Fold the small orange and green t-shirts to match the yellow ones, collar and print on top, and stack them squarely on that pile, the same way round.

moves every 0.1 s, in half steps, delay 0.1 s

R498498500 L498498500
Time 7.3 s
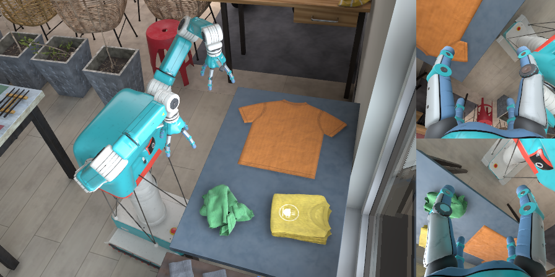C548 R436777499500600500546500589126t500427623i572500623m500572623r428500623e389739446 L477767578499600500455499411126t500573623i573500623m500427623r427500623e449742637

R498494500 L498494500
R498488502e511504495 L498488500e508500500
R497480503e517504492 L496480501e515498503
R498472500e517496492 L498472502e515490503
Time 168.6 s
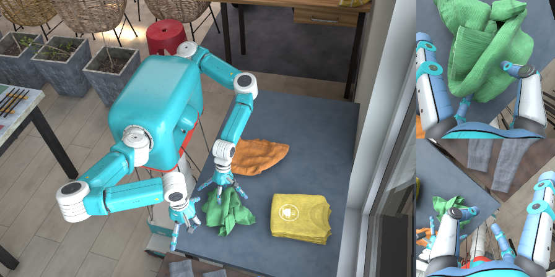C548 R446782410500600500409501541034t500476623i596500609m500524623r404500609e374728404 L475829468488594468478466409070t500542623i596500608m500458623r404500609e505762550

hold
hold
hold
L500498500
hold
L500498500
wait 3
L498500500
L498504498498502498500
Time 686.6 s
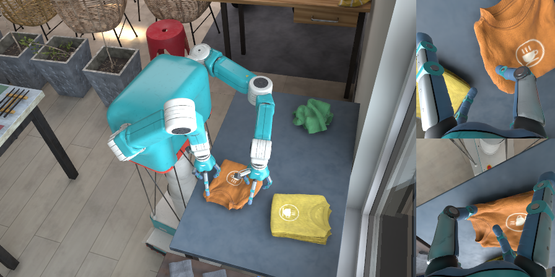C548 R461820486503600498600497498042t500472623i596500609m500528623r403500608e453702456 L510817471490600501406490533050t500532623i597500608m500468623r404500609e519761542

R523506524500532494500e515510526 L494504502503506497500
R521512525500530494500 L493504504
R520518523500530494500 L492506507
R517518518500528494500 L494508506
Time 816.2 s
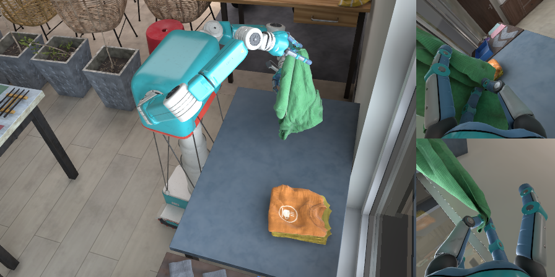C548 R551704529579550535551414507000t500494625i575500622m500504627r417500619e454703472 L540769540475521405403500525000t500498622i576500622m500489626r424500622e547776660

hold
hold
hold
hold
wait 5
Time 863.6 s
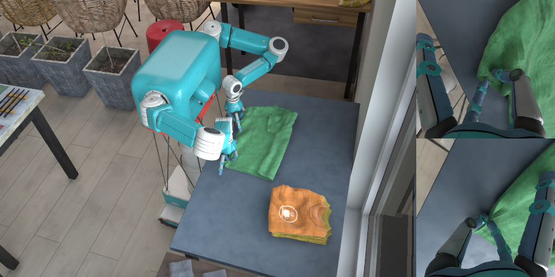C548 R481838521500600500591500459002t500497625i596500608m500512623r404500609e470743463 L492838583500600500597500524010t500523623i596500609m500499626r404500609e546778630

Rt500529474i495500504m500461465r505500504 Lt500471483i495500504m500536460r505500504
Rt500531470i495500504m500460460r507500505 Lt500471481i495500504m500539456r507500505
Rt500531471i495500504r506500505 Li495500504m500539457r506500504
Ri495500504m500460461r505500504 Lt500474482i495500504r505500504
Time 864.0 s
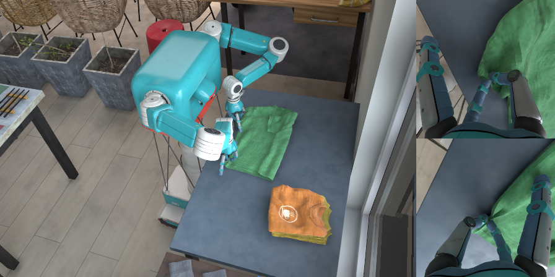C548 R481839521500600500591500459000t500497624i591500613m500510622r410500613e470743463 L493839583500600500597500524000t500517621i591500612m500505623r410500613e546778630

Ri495500504r506500504 Li494500504r506500504
Ri494500504 Li494500504m500539456
Rr504500503 Li494500504r506500504
Rr505500503 Li494500503r506500503
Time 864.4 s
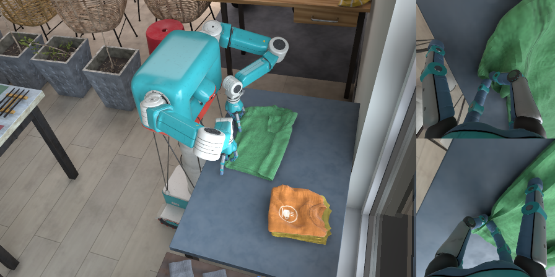C548 R481839521500600500591500459000t500497623i585500617m500510622r416500617e470743463 L493839583500600500597500524000t500517621i585500617m500505623r416500617e546778630

Ri497500502 Li494500503r506500503
Ri496500502r501500501
Ri497500502r501500500 Li495500502r504500502
hold
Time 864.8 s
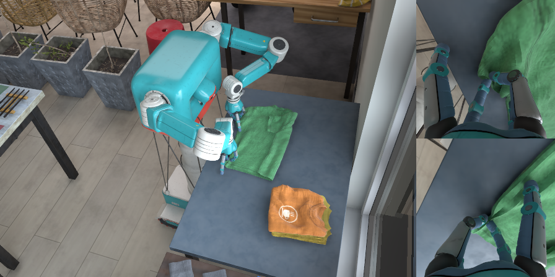C548 R481839521500600500591500459000t500497623i581500620m500510622r418500620e470743463 L493839583500600500597500524000t500517621i578500620m500505623r422500621e546778630

Ri498500501r500500499
Ri499500500r502500501 Lr502500501
Rr504500502
R497498499i499500500r505500502 L499496503
R498494501501500502500i498500501r503500501 L498488507501502502500
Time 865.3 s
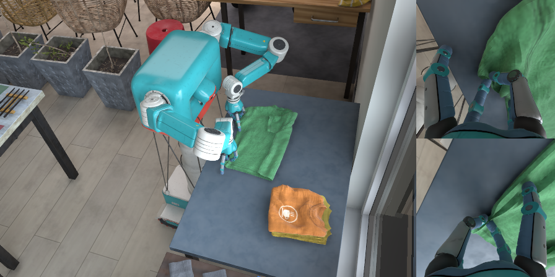C548 R481839521500600500591500459000t500497623i580500620m500510622r422500621e470743463 L493839583500600500597500524000t500517621i576500621m500505623r424500622e546778630

R500486500501498504500i497500501r502500501 L500478511501504502500
R502480499i497500501 L500472513499506503500
R502478499501500502500i497500501 L505470513499508503500
R502480499501500504500 L505470515501508504500
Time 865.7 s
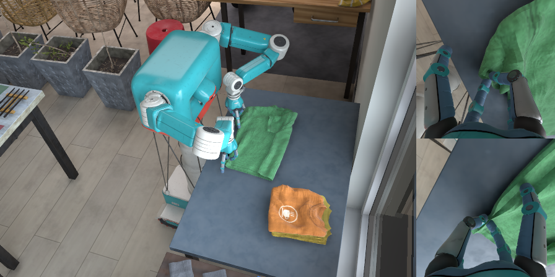C548 R481836521498600501592502460000t500497624i576500621m500510622r424500622e469742463 L493835585498600500598502521000t500517621i576500621m500505623r424500622e547776632

R502480499 L509470514501510504500
R502482499501500504500 L510474516501510504500
R502484499 L512478515501508502500
R504488499501500502500 L508482512501508502500
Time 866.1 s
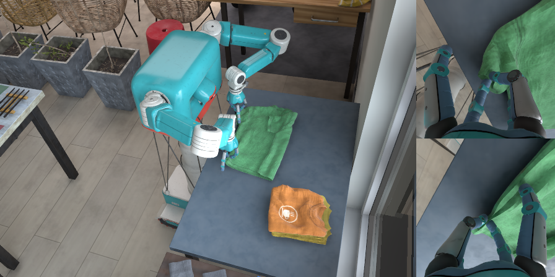C548 R482832520496600502591505460000t500497624i575500622m500510622r425500622e468739462 L495829589496600501599504514000t500517621i576500621m500505623r424500622e549771637

R502492499 L505488507
hold
hold
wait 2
R500494500499500503500 L504492501500502500500
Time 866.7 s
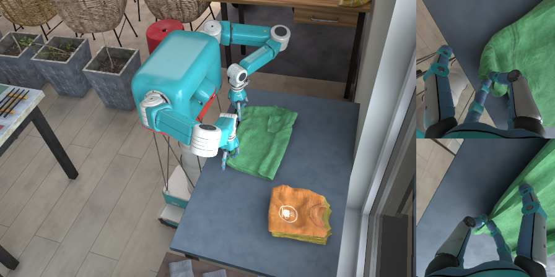C548 R483831520495600502591505460000t500497624i575500622m500510622r425500622e468738462 L496827590495600501599505511000t500517621i576500621m500505623r424500622e550768640

R502492499 L510486499501504502500
R504486499501500504500 L516478498501506504500
R506482498 L523472498500508506500
R509482497502500506500 L530468496500512506500e502468525
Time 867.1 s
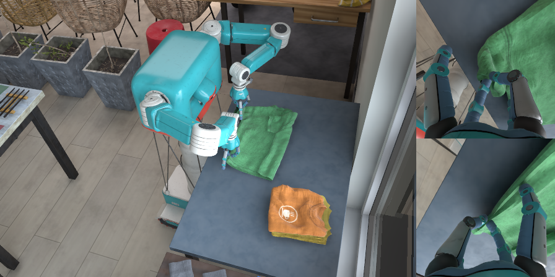C548 R483829520493600502591508460000t500497624i575500622m500510622r425500622e467737462 L499824589493600502599507508000t500517621i576500621m500505623r424500622e550766641

R509482497503500508500 L536468494502514506500e504466522
R511484494503500508500 L537474491500514506500e501476521
R511488494503500508500 L538484489501514508500e500488517
R513490495501500508500 L540490488501512508500
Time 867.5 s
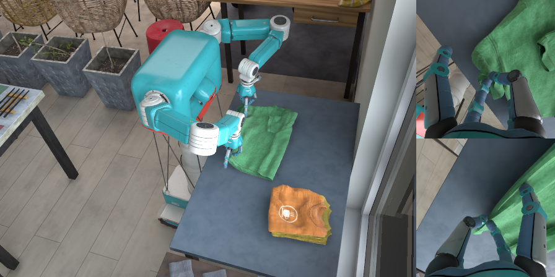C548 R486826519488599504591513460000t500497624i575500622m500510622r425500622e466735462 L507819588488599504599512498000t500517621i576500621m500505623r424500622e551760646

R513494495501500508500 L541496485501512508500
R513496495503500509500 L543498485501512508500
R513498493503500509500 L547500483501512508500
R513498493503500509500 L547500483501512508500
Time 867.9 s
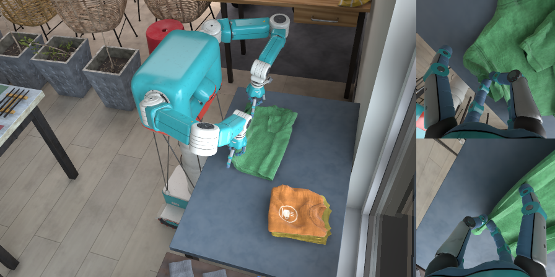C548 R489826518481598506590520460000t500497624i575500622m500510622r425500622e467736462 L516818585482598506598519489000t500517621i576500621m500505623r424500622e551759649

R513496495503500509500 L545500482500512511500
R515498495503500509500 L543502483500512511500
R515502495503500509500e508506506 L541506483500512511500
R514508493504500511500 L536514483500512511500
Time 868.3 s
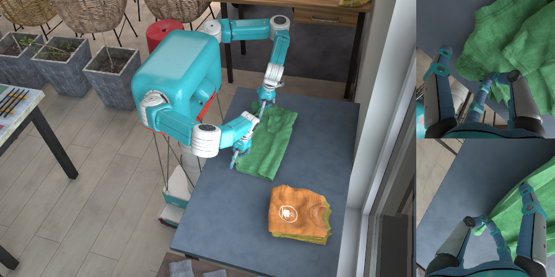C548 R492826516474596509588527461000t500497624i575500622m500510622r425500622e468738462 L526819581474596508594527481000t500517621i576500621m500505623r424500622e551760648

R514512493504500511500 L535522484501512510500
R513514495503500509500 L531524487501510510500
R509514495503498508500 L526522489499510509500
R508510497502500506500 L516516492500506506500
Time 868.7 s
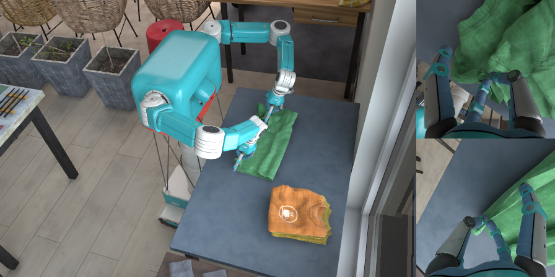C548 R495829515467594511586535462000t500496624i575500622m500510622r425500622e470741463 L533824578467594511590535473000t500517621i576500621m500505623r424500622e550764644

R504508499501500504500 L511512494501504504500
hold
R500500500 L500500500
hold
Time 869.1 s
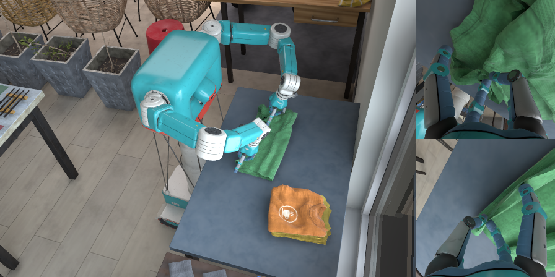C548 R496830515465593512585537462000t500496624i575500622m500510622r425500622e471744464 L536826577465593512588538471000t500517621i576500621m500505623r424500622e550767641

hold
hold
R500498500499500503500 L504498499499502503500
R502500499499500504500 L511498496499504504500
R504502499503500508500 L517500494500504506500
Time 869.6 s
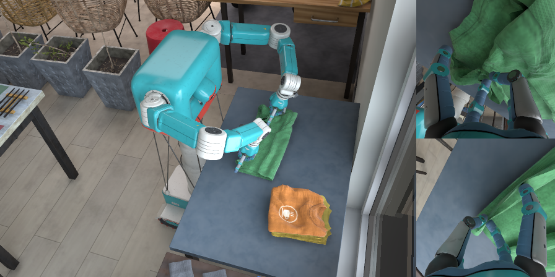C548 R496831515464592512584538462000t500496624i575500622m500510622r425500622e472744464 L536827577464592512587538470000t500517621i576500621m500505623r424500622e550767641

R506504498503500508500 L521502493500504506500
R504506499503500508500 L521504493498506507500
R504504499503500508500 L521504493498506507500
R505504496502500506500 L521506493500506506500
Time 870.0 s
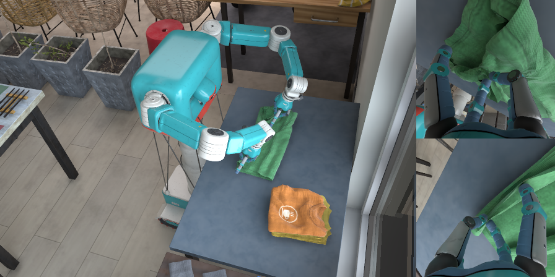C548 R497832514458590514582543463000t500496624i575500622m500510622r425500622e473747465 L541828575459590513584543466000t500517621i576500621m500505623r424500622e550768638

R504504499501500504500 L519508493500506506500
R502502499501500504500 L515508495
R502500499501500504500 L509508497501502502500
R500500500 L506504498
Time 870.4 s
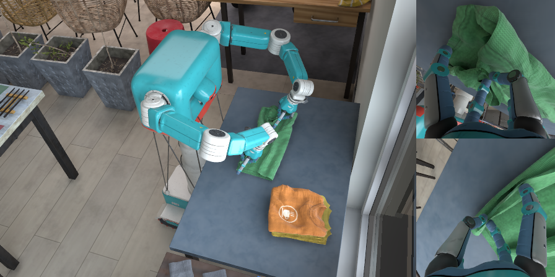C548 R498833514456588515580547463000t500496624i575500622m500510622r425500622e474749466 L544830574456589515581546464000t500517621i576500621m500505623r424500622e549770635

hold
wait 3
Rm500461462
Rt500524479i504500498m500467472r496500498 L499496503t500478487i504500499m500532469r496500498
Rt500504492i513500493m500487490r488500494 Lt500491496i512500494m500510488r488500494
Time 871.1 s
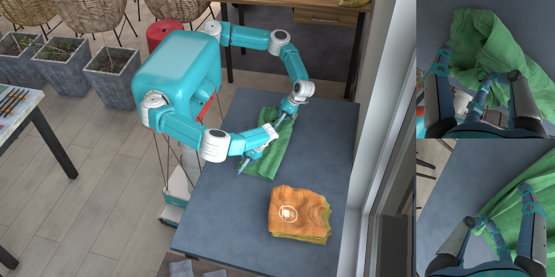C548 R498833514455588515580547463000t500496624i576500622m500509622r425500622e474750466 L545830574456588515581547464000t500517621i576500621m500505623r424500622e549770633

Rt500485499i516500490m500509500r485500492 Lt500503502i518500489m500484499r485500491
Rt500482500i515500490m500515502r484500489 Lt500506502i515500489m500471501r486500490
Rt500482501i513500490m500518504r490500492 Lt500509503i509500493m500470499r491500493
Rt500491501i507500494m500511502 Lt500505502i505500496m500480501
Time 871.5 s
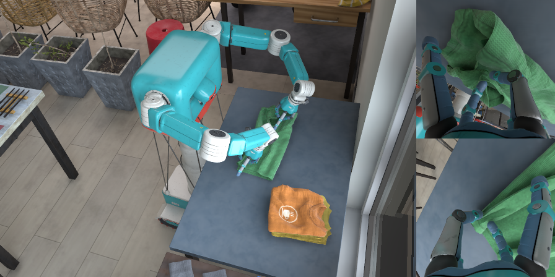C548 R498833514455588515580547463022t500481623i591500612m500517622r409500613e474750466 L545830574456588515581547464018t500520622i592500612m500489622r411500615e549770634

Rt500498500i503500497m500504500 Lm500493500
Rt500502500r497500497 Lr497500497
Rm500499500r497500497 Lt500496499m500502500r498500498
Ri500500501r497500497 Lt500491496i498500502m500508497r500500499
R502498499r498500498 L502496499t500500499i500500499m500501501r497500497
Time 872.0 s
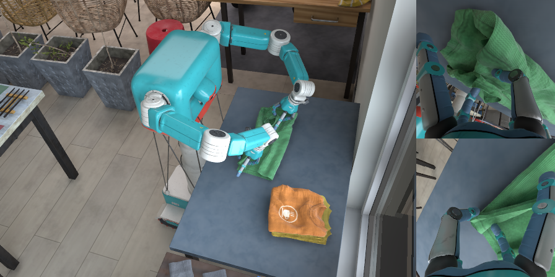C548 R498833514455588515580547463033t500477623i596500608m500523623r406500611e474750466 L545830574456588515581547464033t500523624i596500609m500477623r406500611e549770634

R508498497499498498500 L508496497m500499501
R513498495 L516494492497500499500t500505502r497500497
R518496491499500498500r498500498 L521490488497500497500i503500497r497500497
R522496490499500496500 L525488487497500492500i503500497
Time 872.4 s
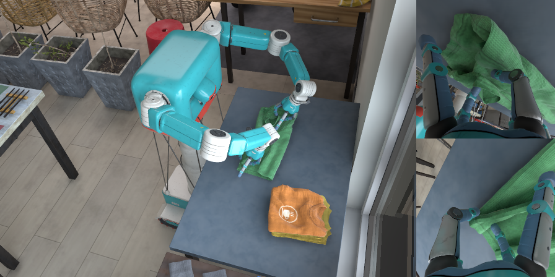C548 R500834513456588514581546464032t500477623i596500609m500523623r407500611e475750467 L547830573456589514581546463030t500522623i593500611m500478623r407500612e549770633

R526496489 L528490488497500492500
R526496489499500496500r498500498 L525488491497502491500r494500495
R522494490498500494500 L517484494496502489500
R517490494497498491500r498500498 L511480496495504487500r497500497
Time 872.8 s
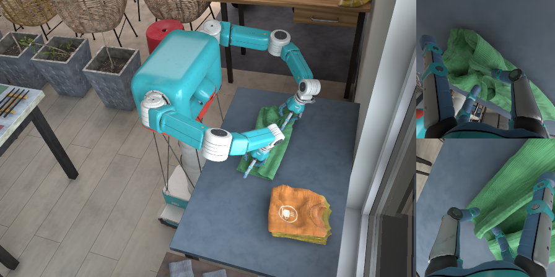C548 R506833510458589514582544463032t500477623i596500609m500523623r408500612e476751468 L553828570461591513583541462032t500523623i593500611m500478623r407500612e549768630

R516486497498498488500r498500498 L509476497493506486500r498500498
R514480497497498486500r498500498e497476497 L508470497492506484500
R512476498497496484500e495472498 L506466498492506484500r498500498
R510472499495496485500e492470496 L504464501493504486500r497500497
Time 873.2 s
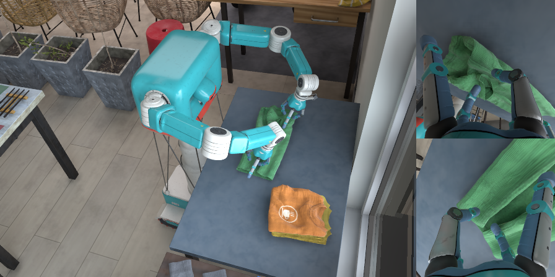C548 R510831509465593512585537464032t500477623i596500609m500523623r410500613e475748468 L556824569471595510585530457032t500523623i593500611m500478623r406500610e549764632

R508468499495498485500r496500497 L503466503493504486500
R509464501497498486500 L501468502493504487500
R506464504498498488500 L498474501497504492500r498500498
R501472502497498491500r497500497 L499486503499502496500
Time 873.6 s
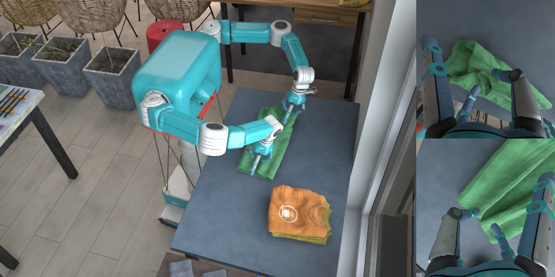C548 R513825509475596508590526465032t500477623i596500609m500523623r408500613e473741467 L557817569482598505586519453032t500523623i593500611m500478623r406500610e550759636

R501478502497498492500r497500497
R501486502r497500497
hold
hold
